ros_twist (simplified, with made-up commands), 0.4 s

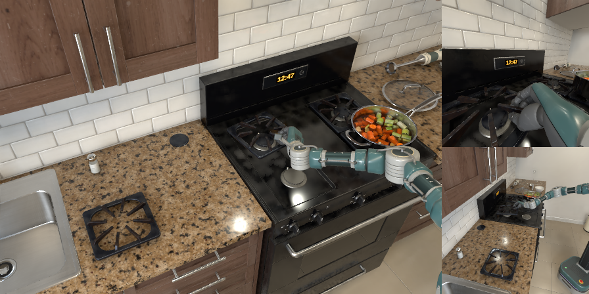R 608 -654 77, 60 -38 -70, -20 -92 33, 0, tips 15 41 124, 23 55 124, 5 42 120, -10 44 56, -22 42 51. Base. Camera 441 529 1166, 24 -68 -70, -94 -33 0

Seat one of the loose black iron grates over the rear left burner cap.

twist: {linear: {x: 0.006, y: -0.032, z: -0.063}, angular: {x: 0.00, y: -0.01, z: -0.23}}
gripper: {position: 0.000}
thumb: {thumb_x: 0.000, thumb_y: 0.000, thumb_z: 0.000}
index: {index_x: 0.000, index_y: 0.000, index_z: 0.000}
middle: {middle_x: 0.000, middle_y: 0.000, middle_z: 0.000}
ring: {ring_x: 0.000, ring_y: 0.000, ring_z: 0.000}
little: {little_x: 0.000, little_y: 0.000, little_z: 0.000}
cmd_vel: {linear: {x: 0.000, y: 0.000}, angular: {z: 0.000}}
